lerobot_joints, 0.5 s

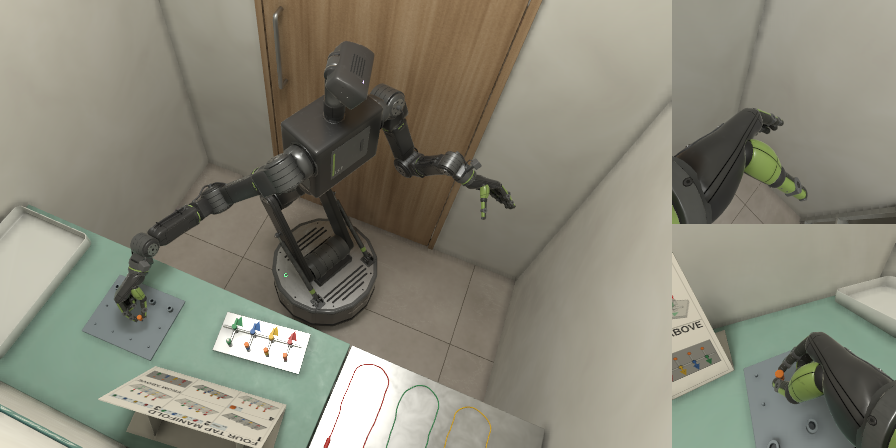R joints -42 24 94 87 58 -56 38, 2 -783 80, 64 -17 -75, -24 -97 1, 3, tips 16 34 124, 16 58 125, 7 45 64, -10 42 57, -22 42 52. L joints 15 13 -3 130 -13 -87 98, 520 278 184, 82 -29 -49, -29 -95 9, 96, tips 15 12 123, 21 -106 124, 4 -106 125, -13 -107 122, -28 -104 102. Torso joints 470. Base. Camera 757 -723 1542, -35 36 -86, 68 73 3
{"right_j1.pos": -42.1, "right_j2.pos": 23.7, "right_j3.pos": 93.8, "right_j4.pos": 87.3, "right_j5.pos": 57.7, "right_j6.pos": -56.2, "right_j7.pos": 37.6, "right_grip.pos": 3, "right_thumb_x.pos": 16.2, "right_thumb_y.pos": 33.5, "right_thumb_z.pos": 124.0, "right_index_x.pos": 15.9, "right_index_y.pos": 57.8, "right_index_z.pos": 125.1, "right_middle_x.pos": 6.6, "right_middle_y.pos": 45.0, "right_middle_z.pos": 63.8, "right_ring_x.pos": -10.2, "right_ring_y.pos": 42.4, "right_ring_z.pos": 56.9, "right_little_x.pos": -21.9, "right_little_y.pos": 41.8, "right_little_z.pos": 51.5, "left_j1.pos": 14.9, "left_j2.pos": 12.8, "left_j3.pos": -2.8, "left_j4.pos": 130.2, "left_j5.pos": -12.7, "left_j6.pos": -86.7, "left_j7.pos": 98.1, "left_grip.pos": 100, "left_thumb_x.pos": 15.0, "left_thumb_y.pos": 12.0, "left_thumb_z.pos": 123.1, "left_index_x.pos": 21.1, "left_index_y.pos": -105.7, "left_index_z.pos": 124.2, "left_middle_x.pos": 4.0, "left_middle_y.pos": -106.2, "left_middle_z.pos": 125.3, "left_ring_x.pos": -12.6, "left_ring_y.pos": -106.9, "left_ring_z.pos": 121.5, "left_little_x.pos": -28.2, "left_little_y.pos": -104.4, "left_little_z.pos": 102.2, "t1.pos": 470.4, "forward.pos": 0.0, "left.pos": 0.0, "turn_left.pos": 0.0}

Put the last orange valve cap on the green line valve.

{"right_j1.pos": -39.7, "right_j2.pos": 21.5, "right_j3.pos": 86.9, "right_j4.pos": 103.2, "right_j5.pos": 56.5, "right_j6.pos": -61.4, "right_j7.pos": 42.8, "right_grip.pos": 1, "right_thumb_x.pos": 17.2, "right_thumb_y.pos": 45.2, "right_thumb_z.pos": 120.0, "right_index_x.pos": 17.9, "right_index_y.pos": 46.8, "right_index_z.pos": 121.3, "right_middle_x.pos": 6.6, "right_middle_y.pos": 45.2, "right_middle_z.pos": 62.4, "right_ring_x.pos": -10.3, "right_ring_y.pos": 42.7, "right_ring_z.pos": 56.0, "right_little_x.pos": -21.6, "right_little_y.pos": 41.9, "right_little_z.pos": 51.2, "left_j1.pos": 15.0, "left_j2.pos": 12.7, "left_j3.pos": -2.8, "left_j4.pos": 130.2, "left_j5.pos": -12.7, "left_j6.pos": -86.7, "left_j7.pos": 98.1, "left_grip.pos": 100, "left_thumb_x.pos": 15.0, "left_thumb_y.pos": 11.9, "left_thumb_z.pos": 123.1, "left_index_x.pos": 21.1, "left_index_y.pos": -105.6, "left_index_z.pos": 124.2, "left_middle_x.pos": 4.0, "left_middle_y.pos": -106.2, "left_middle_z.pos": 125.3, "left_ring_x.pos": -12.6, "left_ring_y.pos": -106.9, "left_ring_z.pos": 121.5, "left_little_x.pos": -28.2, "left_little_y.pos": -104.4, "left_little_z.pos": 102.2, "t1.pos": 470.5, "forward.pos": 0.0, "left.pos": 0.0, "turn_left.pos": 0.0}
